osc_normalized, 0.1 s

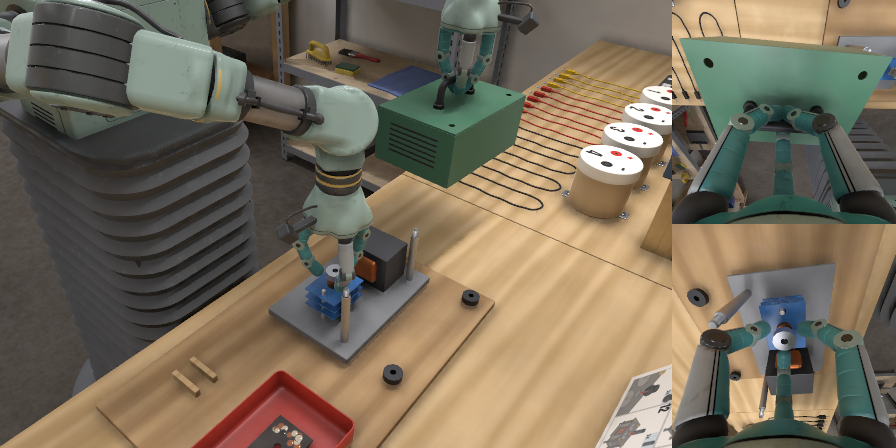R 503 6 106, 0 0 -100, -81 58 0, 36, tips 0 -26 146, 22 13 146, -22 13 146. L 501 316 295, 0 0 -100, 50 -86 0, 0, tips 0 4 146, 5 -5 146, -5 -4 147. Base. Camera 869 -458 632, -50 63 -60, 77 63 2

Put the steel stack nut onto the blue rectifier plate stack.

[0.000, 0.005, -0.001, -0.003, 0.001, 0.331, 0.49, 0.000, 0.000, 0.000, 0.000, 0.000, 0.000, 0.000, 0.000, 0.000, 0.000, 0.000, 0.000, 0.000, 0.000, 0.000, 0.33, 0.000, 0.000, 0.000, 0.000, 0.000, 0.000, 0.000, 0.000, 0.000, 0.000, 0.000, 0.000]
